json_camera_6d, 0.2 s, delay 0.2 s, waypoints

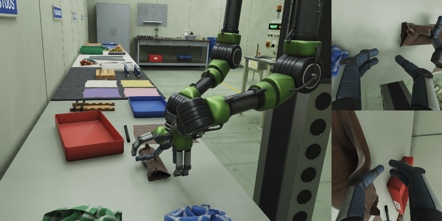R -102 158 1046, -84 54 -2, -50 -79 -35, 11, tips 0 -15 146, 12 13 146, -12 13 146. L 36 167 879, -9 85 52, -19 -53 83, 37, tips 0 28 145, 12 -26 147, -12 -26 146. Base. Camera 1316, 4 -96 -29
{"right": {"position": [-0.102, 0.158, 1.046], "rotation": [0.208, 0.288, -0.935, -0.496, -0.793, -0.354], "gripper": 0.011, "thumb": [0.000, -0.015, 0.146], "index": [0.012, 0.013, 0.146], "middle": [-0.012, 0.013, 0.146]}, "left": {"position": [0.036, 0.167, 0.879], "rotation": [-0.978, 0.023, -0.208, -0.188, -0.528, 0.828], "gripper": 0.037, "thumb": [0.000, 0.028, 0.145], "index": [0.012, -0.026, 0.147], "middle": [-0.012, -0.026, 0.146]}, "base": [0.000, 0.000, 0.000]}

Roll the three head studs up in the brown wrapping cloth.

{"right": {"position": [-0.105, 0.159, 1.046], "rotation": [0.207, 0.289, -0.935, -0.489, -0.797, -0.355], "gripper": 0.013, "thumb": [0.000, -0.016, 0.145], "index": [0.012, 0.014, 0.146], "middle": [-0.012, 0.014, 0.146]}, "left": {"position": [0.036, 0.167, 0.880], "rotation": [-0.978, 0.023, -0.207, -0.188, -0.527, 0.829], "gripper": 0.037, "thumb": [0.000, 0.027, 0.145], "index": [0.012, -0.027, 0.146], "middle": [-0.012, -0.026, 0.146]}, "base": [0.000, 0.000, 0.000]}
